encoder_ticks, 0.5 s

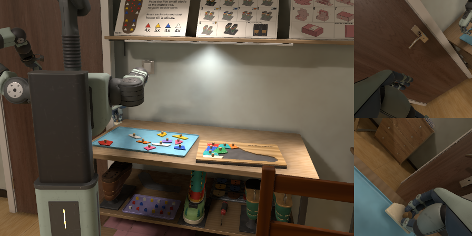R joints 100 3 15 44 -25 -39 -50, 648 -57 858, -1 0 -100, 39 92 0, 8, tips 13 28 104, 20 50 105, 6 47 106, -9 34 54. L joints 167 59 45 121 72 -12 -34, 441 301 1116, 0 0 -100, -100 0 0, 81, tips 13 10 103, 18 -89 104, 3 -89 105, -11 -90 102. Torso joints 704. Base. Camera -1144 -366 1364, 96 -2 -26, -2 -100 2
3184,2078,2219,2550,1764,1601,1478,8,13,28,104,20,50,105,6,47,106,-9,34,54,3950,2714,2560,3420,2867,1909,1661,81,13,10,103,18,-89,104,3,-89,105,-11,-90,102,704,0,0,2048

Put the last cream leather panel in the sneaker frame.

3182,2081,2221,2547,1762,1599,1476,4,13,30,104,20,49,105,6,46,105,-9,34,54,3949,2708,2563,3423,2867,1908,1668,81,13,10,103,18,-89,104,3,-89,105,-11,-90,102,704,-10,-80,2023
